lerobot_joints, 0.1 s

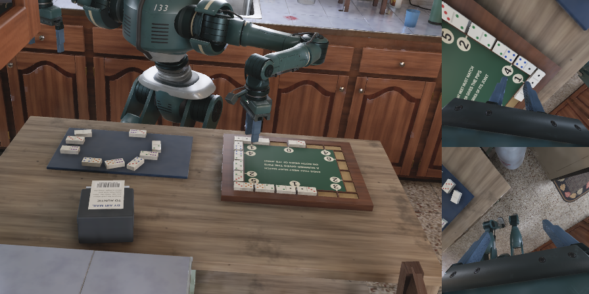R joints 120 53 -97 119 -66 97 -114, 364 -203 1063, 0 0 -100, 0 -100 0, 110. L joints 104 107 -100 120 -91 96 -29, 270 481 921, -3 -1 -100, -67 -74 3, 35. Torso joints 353. Base. Camera 1523 1001 1647, -78 -38 -50, -48 88 7
{"right_j1.pos": 120.3, "right_j2.pos": 53.3, "right_j3.pos": -97.0, "right_j4.pos": 118.7, "right_j5.pos": -65.8, "right_j6.pos": 96.7, "right_j7.pos": -114.4, "right_grip.pos": 100, "left_j1.pos": 103.5, "left_j2.pos": 107.2, "left_j3.pos": -100.4, "left_j4.pos": 120.0, "left_j5.pos": -91.2, "left_j6.pos": 95.8, "left_j7.pos": -28.6, "left_grip.pos": 32, "t1.pos": 353.2, "forward.pos": 0.0, "left.pos": 0.0, "turn_left.pos": 0.0}

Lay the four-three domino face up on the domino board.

{"right_j1.pos": 120.3, "right_j2.pos": 53.4, "right_j3.pos": -97.0, "right_j4.pos": 118.8, "right_j5.pos": -65.9, "right_j6.pos": 96.6, "right_j7.pos": -114.4, "right_grip.pos": 100, "left_j1.pos": 104.2, "left_j2.pos": 97.0, "left_j3.pos": -103.0, "left_j4.pos": 119.7, "left_j5.pos": -90.0, "left_j6.pos": 92.7, "left_j7.pos": -10.5, "left_grip.pos": 32, "t1.pos": 353.9, "forward.pos": 0.0, "left.pos": 0.0, "turn_left.pos": 0.0}
